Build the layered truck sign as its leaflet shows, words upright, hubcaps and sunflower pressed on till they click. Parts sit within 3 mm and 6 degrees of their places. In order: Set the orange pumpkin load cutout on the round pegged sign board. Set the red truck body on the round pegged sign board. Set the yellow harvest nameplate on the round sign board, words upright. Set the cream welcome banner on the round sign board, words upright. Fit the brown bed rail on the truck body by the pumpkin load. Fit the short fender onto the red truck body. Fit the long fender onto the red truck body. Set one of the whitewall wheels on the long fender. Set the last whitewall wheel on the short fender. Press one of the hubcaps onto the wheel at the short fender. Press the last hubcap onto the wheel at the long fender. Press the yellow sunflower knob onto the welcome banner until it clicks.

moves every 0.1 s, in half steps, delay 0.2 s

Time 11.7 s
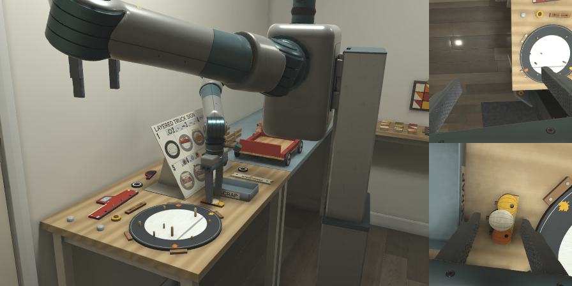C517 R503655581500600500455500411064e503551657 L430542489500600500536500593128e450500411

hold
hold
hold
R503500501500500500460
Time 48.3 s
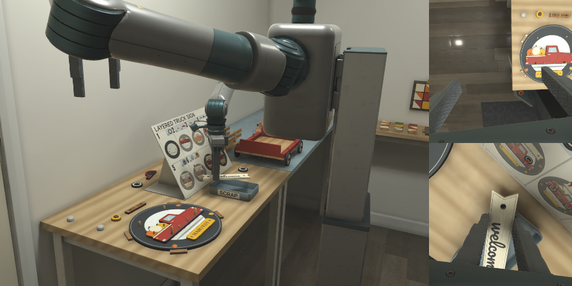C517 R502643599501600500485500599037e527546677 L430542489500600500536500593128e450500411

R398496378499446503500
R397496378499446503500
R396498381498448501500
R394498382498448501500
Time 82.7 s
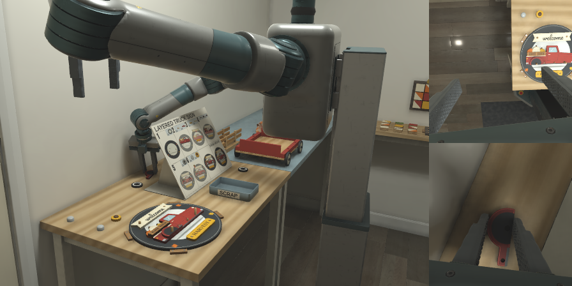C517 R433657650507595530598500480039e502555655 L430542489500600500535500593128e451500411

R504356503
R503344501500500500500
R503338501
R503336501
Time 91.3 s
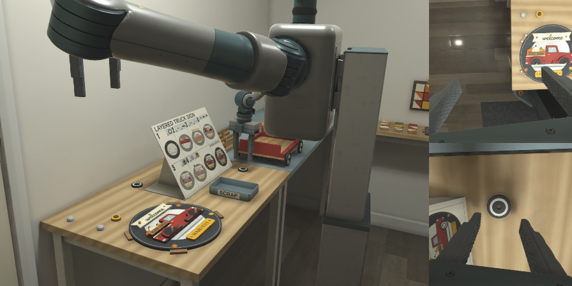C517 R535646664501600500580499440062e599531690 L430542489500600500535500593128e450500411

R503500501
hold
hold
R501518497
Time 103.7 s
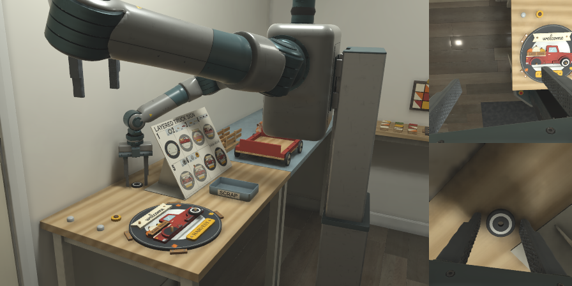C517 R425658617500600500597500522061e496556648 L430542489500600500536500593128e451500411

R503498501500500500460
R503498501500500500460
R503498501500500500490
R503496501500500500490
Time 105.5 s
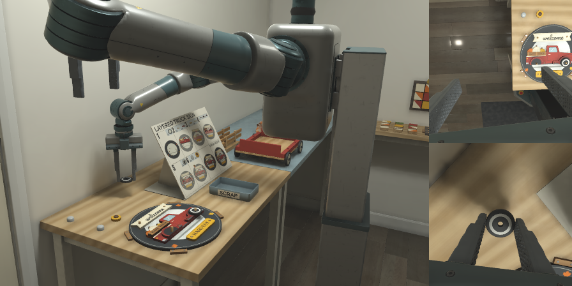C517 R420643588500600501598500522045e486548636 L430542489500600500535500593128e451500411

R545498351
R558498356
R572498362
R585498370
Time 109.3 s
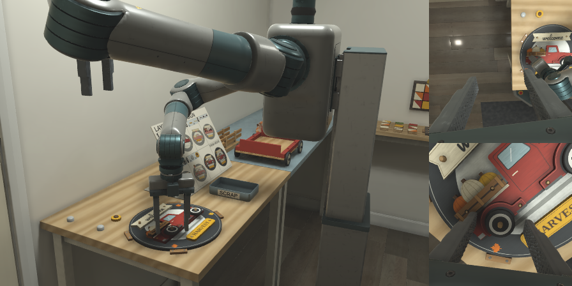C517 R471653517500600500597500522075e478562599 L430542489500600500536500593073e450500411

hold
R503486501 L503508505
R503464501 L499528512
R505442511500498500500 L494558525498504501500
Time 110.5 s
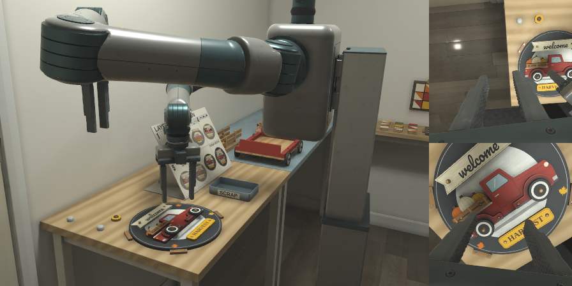C517 R475631534499600500594501533075e477547617 L425572501500600499540500592039e443513419

R540408632501474497500e559412627 L478642557503506501500
R540408632502474499500e571412628 L478642557501506502500
R540408632502474499500 L479642559501506502500
R540408632502474499500 L479640559501508502500
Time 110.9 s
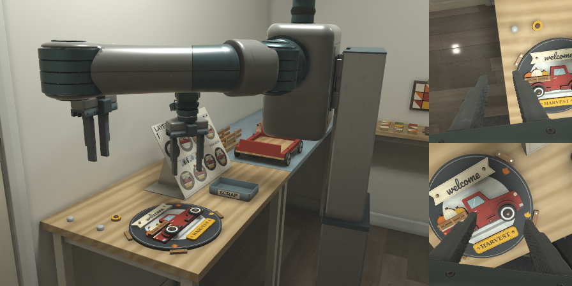C517 R480617555499600499589501546075e484534638 L421595510501600500544500590039e438522427

R540410632501474497500 L479642559501508502500
R540410632501474497500 L478640557501508502500
R540410632501474497500 L479638554
R540408632502476499500e644438600 L482628546502506504500e496570566
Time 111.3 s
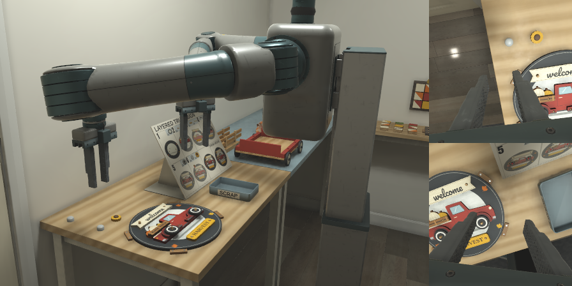C517 R486602576499600500581501559075e499520659 L417619519501600499547500588039e434535438

R541408629502476499500e651442591 L487614537
R541408629502474499500e657452581 L491584524502504504500
R541408629502474499500e658468569 L495550513
R539408630501474497500e658478559
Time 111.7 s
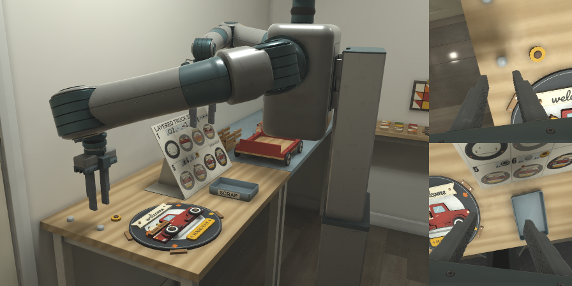C517 R492587597499600500572501569075e522510676 L414640527501600499550500586039e433546449

R539408630501474497500e652484546
R539408630501474497500
R539408630502474499500 L499498498500500500500
R538408628502474499500
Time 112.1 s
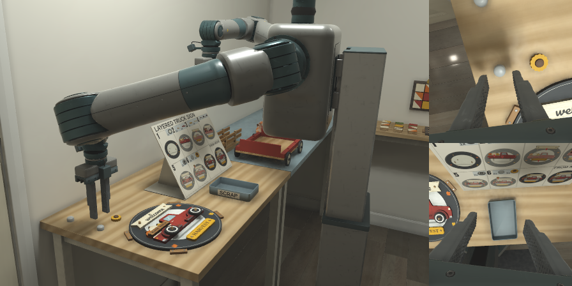C517 R497573618500600500561500579075e548505687 L413647529500600500551500586039e433550451

R539408630502474499500
R537410626502476499500
R535412621502476499500e576500502
R531424605502480499500
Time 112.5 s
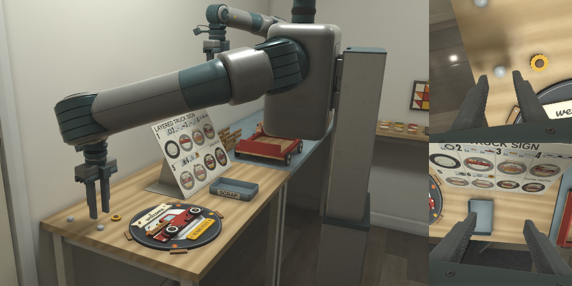C517 R503558640500600500549500587075e569506691 L413647529500600500551500586039e433550452

R526438583502484499500
R518458558502488499500
R511476532
hold
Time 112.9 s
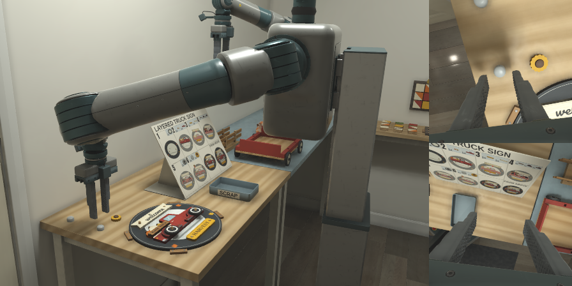C517 R508545657499600499538501592075e581506691 L413646529500600500551500586039e433550452

hold
hold
hold
hold
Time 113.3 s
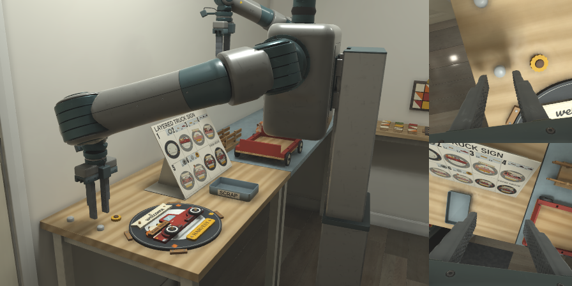C517 R509543662500600500535500594075e583507691 L413647529500600500551500586039e433550452

R500496496
R499496494 L500498496
L499500494
hold
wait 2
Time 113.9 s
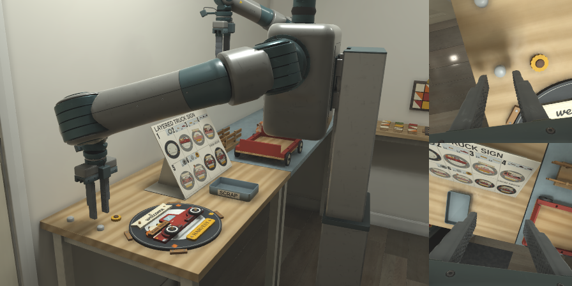C517 R509543662500600500535500594075e582506691 L413647529500600500551500586039e433550451

hold
L502516499
L502536499
L503552501
L502554499
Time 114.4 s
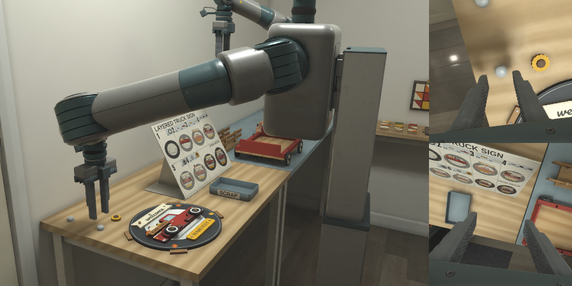C517 R509543662500600500535500594075e582506691 L412647529500600500551500586039e433550451

L502546499
L501534497
L501520497
hold
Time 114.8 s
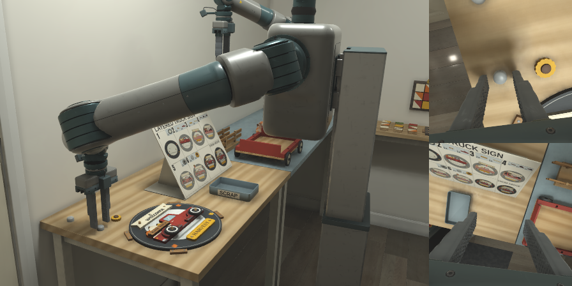C517 R509543662500600500535500594075e582506691 L413656529500600500551500586039e434555453

hold
hold
hold
L502498499500500500461
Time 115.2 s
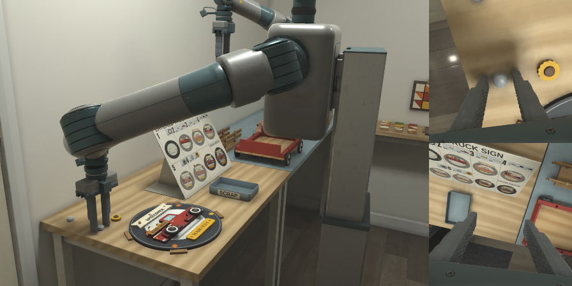C517 R509543662500600500535500594075e582506691 L413658529500600500551500586039e435557454

hold
hold
hold
L501490497
L501474497
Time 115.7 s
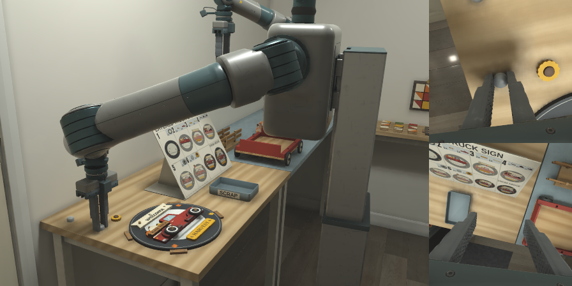C517 R509543662500600500535500594075e582506691 L413658529500600500551500586022e435557454

L501452497
L501432497e490462489
L513428494e492458482
L533436491
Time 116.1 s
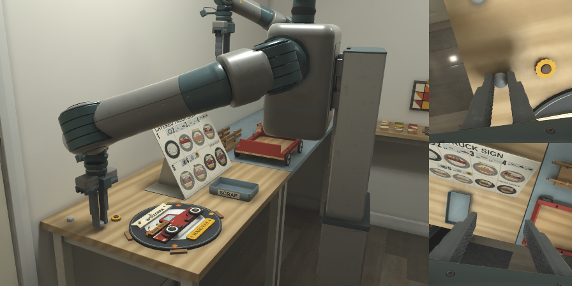C517 R509543662500600500535500594075e582506691 L413655529500600500551500586022e434555453

L568454484
L598470478
L625482470
L643490466e513508461
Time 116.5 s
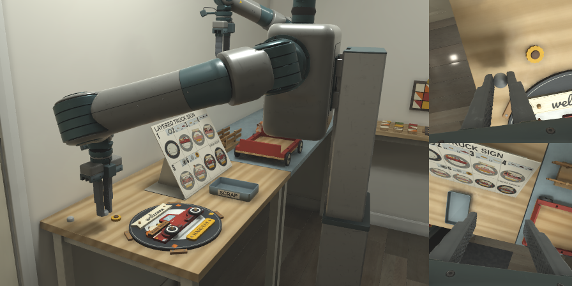C517 R509543662500600500535500594075e582506691 L419644528500600500551500586022e433549449

L651496464e513514467
L656498465e512520474
L652502466e512528483
L646504467e514536491
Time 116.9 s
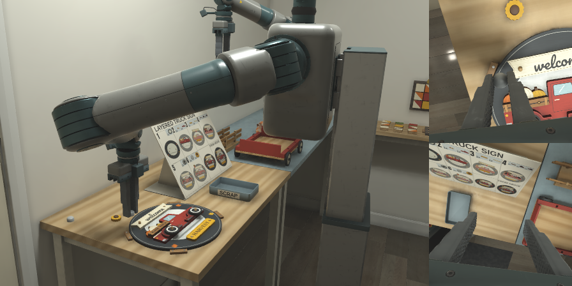C517 R509542661500600500535500594075e582506691 L441643523499600500551501586022e435550443

L628510471e513538499
L602516477e512538501
L570516485e508530503
L540512490e505518502
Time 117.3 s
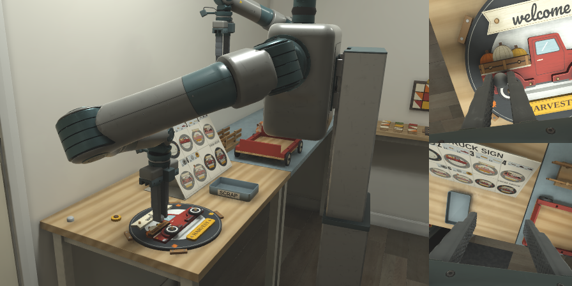C517 R509542662500600500535500594075e582506691 L464644519500600500551501586022e438555440

hold
L507500497
hold
hold
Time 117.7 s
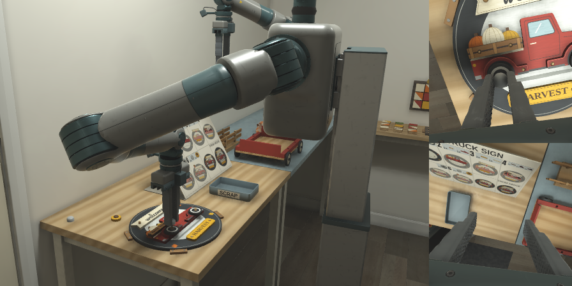C517 R509543662500600500535500594075e582506691 L470646517500600500551500586022e439559441

L501504497
L501508497503500501500
L501514497
L501518497
L501520497
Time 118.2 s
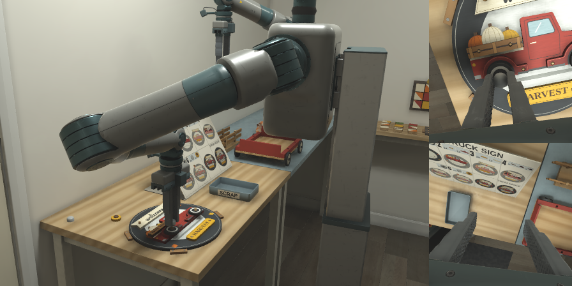C517 R509543662500600500535500594075e582506691 L471646517500600500551500586022e439560441

L501520497
L502520499
L501518497
L501514497
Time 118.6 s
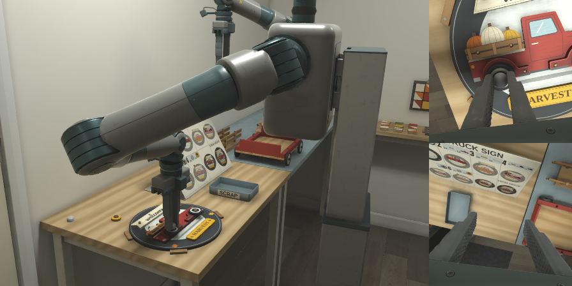C517 R509543662500600500535500594075e582506691 L471649517500600501551500586022e440562440

R500498496 L501514497
hold
hold
hold
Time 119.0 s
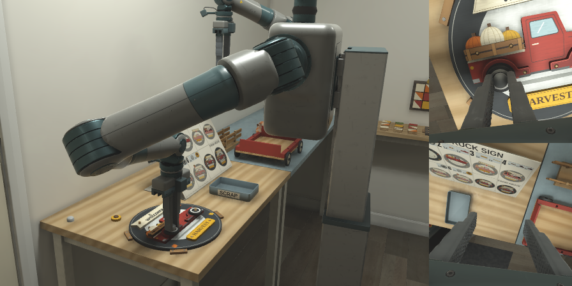C517 R509542661500600500535500594075e582506691 L471650517499600501551500586022e440562440

hold
L503502496
L503496496
hold
L503494496
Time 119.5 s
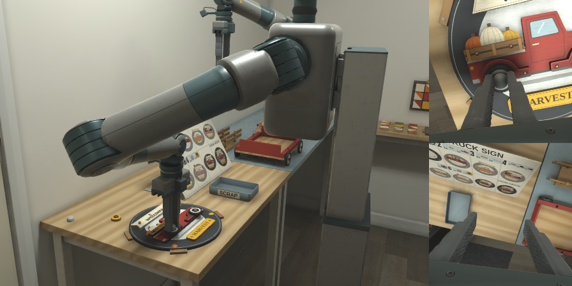C517 R509543661500600500535500594075e582506691 L471651517500600501551500586022e440562440

hold
hold
hold
hold
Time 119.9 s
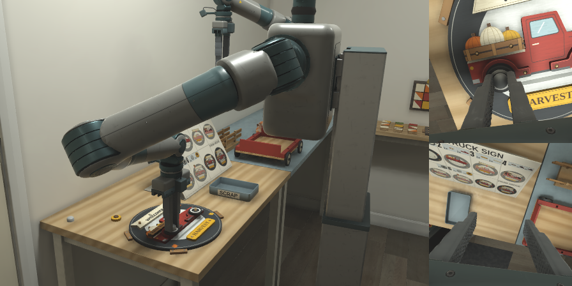C517 R508543661500600500535500594075e582506691 L471651517500600500551500586022e440562440

L500496500500500500517
hold
hold
hold
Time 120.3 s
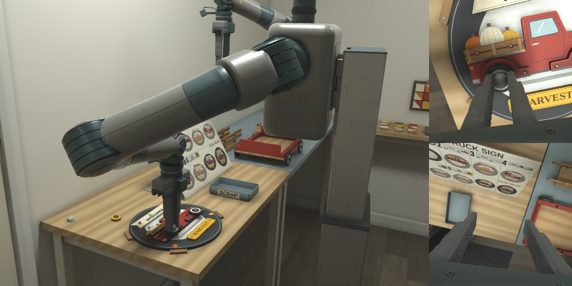C517 R509542661500600500535500594075e582506691 L471650517500600500551500586030e440562440

hold
L501492497
L501480497
L484468503
L460464510500502500500e484462503
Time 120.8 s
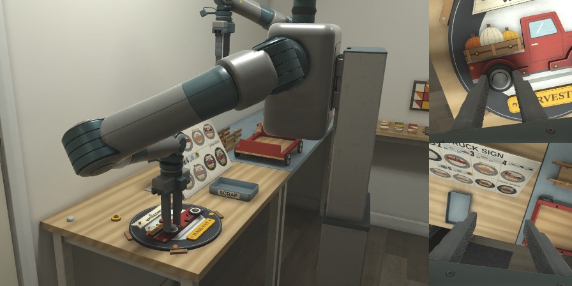C517 R509543661500600500535500594075e582506691 L471649517500600500551500586039e440562441

L427468519500504500500e481454507
L395474530500506500500e479450512
L368484540500508500500e480456518
L352490543500508500500e480460527
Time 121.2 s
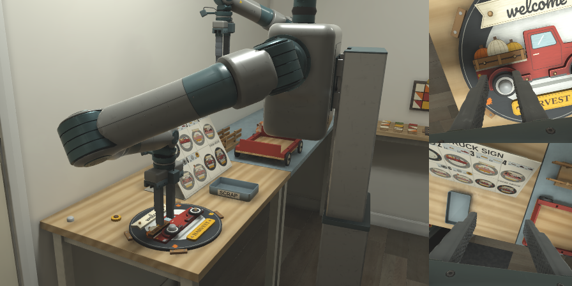C517 R509542661500600500535500594075e582506691 L463644519500600500552500585039e438557441

L345494546500510500500
L340496546501510502500
L340496546503510501500
L339496547503508501500
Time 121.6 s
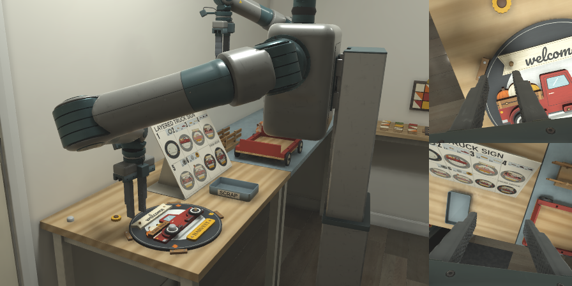C517 R509543661500600500535500594075e582506691 L439643526501600500557500583039e435550444

L340496546501508502500e484490574
L340498546501508502500e485494586
L346500544502510504500e488500592
L354506542502508504500e492508601
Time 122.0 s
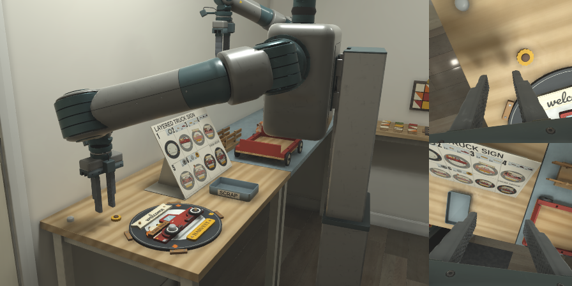C517 R509542661500600500535500594075e582506691 L413643534501600500561499580039e432548453

R503498496 L377514534502508504500
L402522526
L437522516499504503500
hold
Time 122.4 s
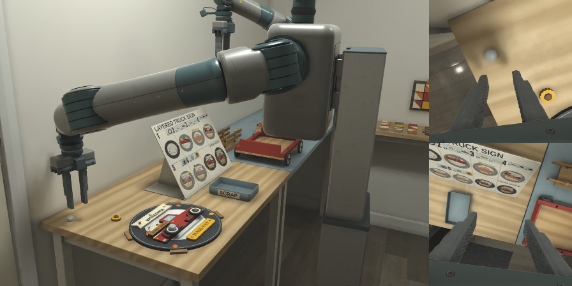C517 R509543661500600500535500594075e582506691 L390644541501600501564499577039e431549468

hold
hold
hold
L501500497
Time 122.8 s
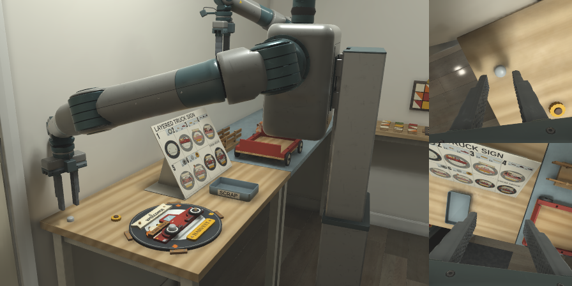C517 R509543661500600500535500594075e582506691 L384647542501600500565499576039e431551476

hold
hold
L502518499
L502536499
L504550498
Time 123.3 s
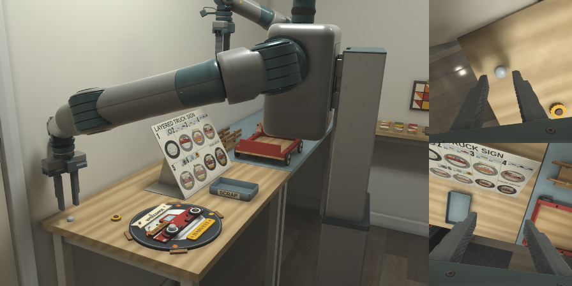C517 R509543661500600500535500594075e582506691 L384647542500600500565500576039e431551476

L502554499
L502544499
L501534497
L501520497
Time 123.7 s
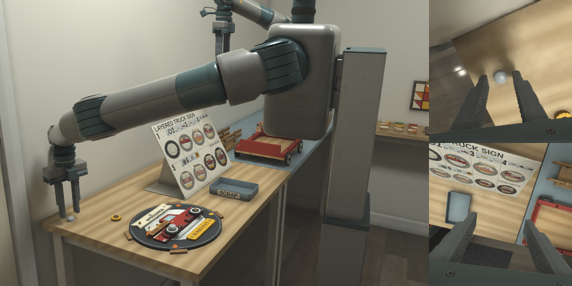C517 R509543661500600500535500594075e582506691 L384654543500600500565500576039e432555479

hold
hold
hold
hold
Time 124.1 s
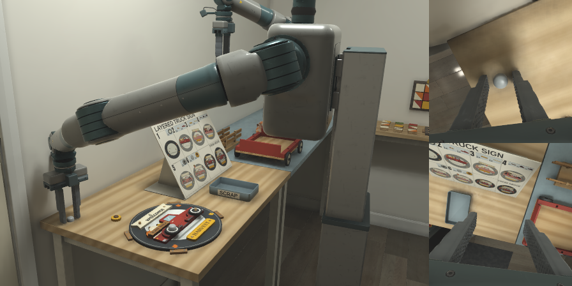C517 R509543661500600500535500594075e582506691 L384658543500600500565500576039e434558481

L503498496501500502461
hold
hold
L501498497500500500500
L501488497
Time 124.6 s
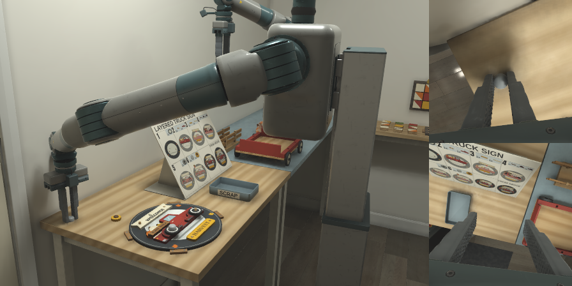C517 R509543661500600500535500594075e582506691 L384659542500600500565500576022e434558480

L501474497
L502452499e490470493
L501432497
L514426498
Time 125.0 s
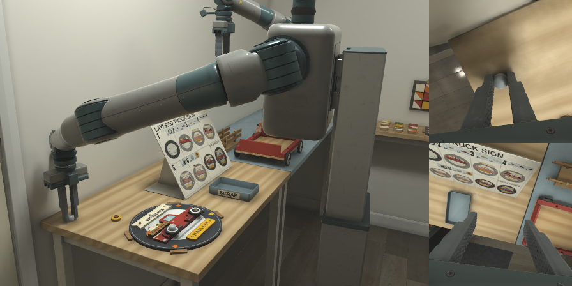C517 R509543661500600500535500594075e582506691 L384657543500600500565500576022e433558480

L539436497
L572452502
L605468504
L635480505e498488454
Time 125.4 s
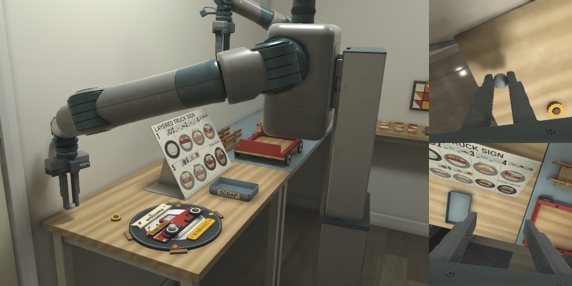C517 R509543661500600500535500594075e582506691 L387646543499600500565501576022e431551475

L654490507e500494462
L664496505e502500471
L668500505e503508483
L671500506e504514494
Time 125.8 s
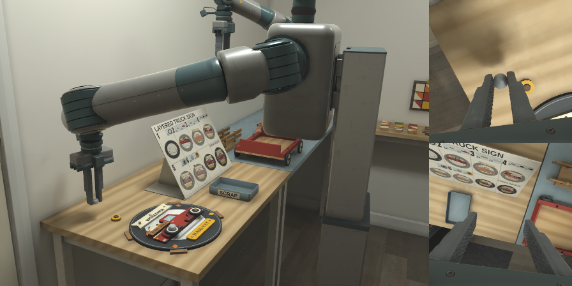C517 R509542661500600500535500594075e582506691 L408643544498600500565501576022e431548467

L671500506e505522506
L671500506e506526517
L670500509e506530528
L669500507e508534540
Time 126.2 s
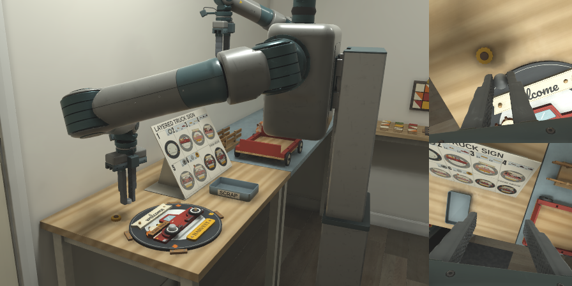C517 R509543661500600500535500594075e582506691 L435643546499600500565501576022e431550464

L669500507e510540550
L664500507e512542558
L657504506
L637510504
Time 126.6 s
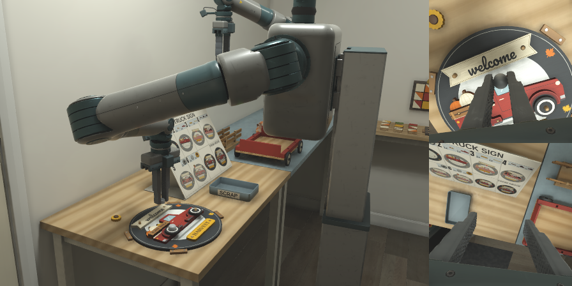C517 R509543661500600500535500594075e582506691 L462643548499600500565501576022e432555470

L610516504
L574516503
L542510500
hold
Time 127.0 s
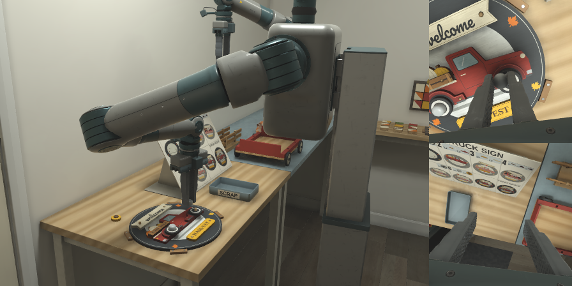C517 R509543661500600500535500594075e582506691 L483645549499600500565500576022e435563480

hold
hold
hold
L503504496
L503508496
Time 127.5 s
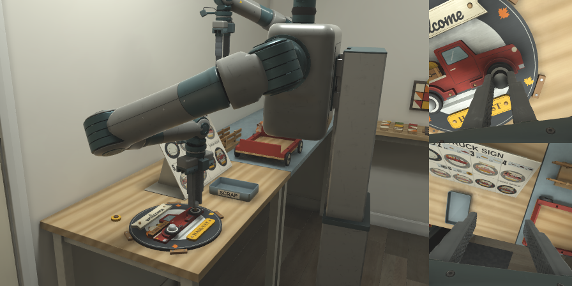C517 R509543661500600500535500594075e582506691 L487646549500600500565500576022e437566482

L503514496
L503518496
L503520496
L501518497
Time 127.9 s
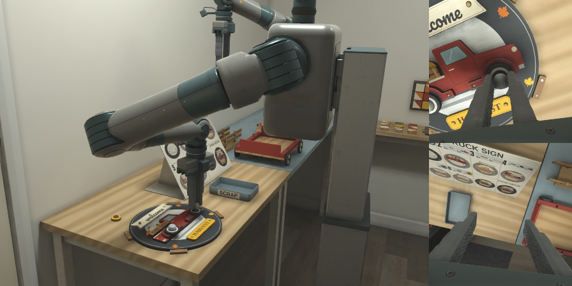C517 R509543661500600500535500594075e582506691 L487648549500600500565500576022e437567482

L502518499
L502518499
L502516499
L504514498501500497500
